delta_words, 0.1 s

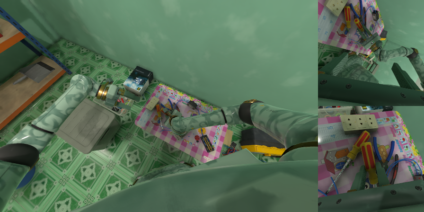R 65 690 237, -18 81 56, 58 -37 72, 25. L -131 475 219, 83 54 -15, 55 -84 1, 110. Camera 1013, 0 92 40, 100 0 0

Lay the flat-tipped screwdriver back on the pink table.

R right 5 down 14 near 2 tipnear 3 tipright 4 close 24 L right 0
